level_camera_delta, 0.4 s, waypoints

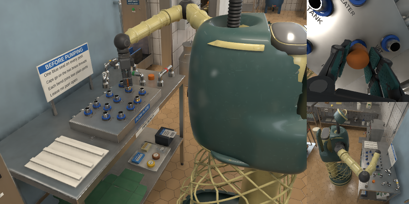R -185 641 1310, 1 100 0, -14 0 99, 39. Base. Camera 750, -3 51 86, 100 6 0

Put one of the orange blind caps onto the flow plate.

R500504501500495501491 B500500500
